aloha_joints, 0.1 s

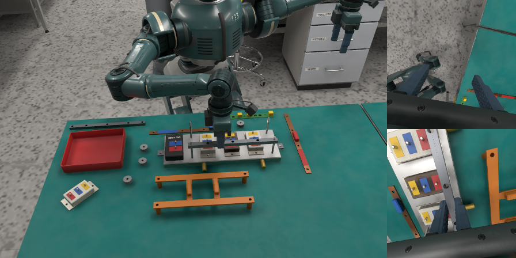R joints 93 39 -81 90 -88 100 -17, 505 -189 81, 0 0 -100, 93 -37 0, 13. L joints 131 71 -100 109 114 -111 110, 362 339 207, 0 -3 -100, 92 -38 1, 80. Torso joints 244. Base. Camera 1143 -520 780, -69 27 -67, 40 92 -4
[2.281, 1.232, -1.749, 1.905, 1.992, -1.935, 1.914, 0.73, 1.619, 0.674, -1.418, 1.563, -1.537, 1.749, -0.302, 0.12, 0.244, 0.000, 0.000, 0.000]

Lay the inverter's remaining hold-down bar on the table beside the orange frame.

[2.281, 1.233, -1.749, 1.906, 1.992, -1.935, 1.914, 0.73, 1.647, 0.668, -1.403, 1.549, -1.515, 1.779, -0.305, 0.06, 0.244, 0.000, 0.000, 0.000]
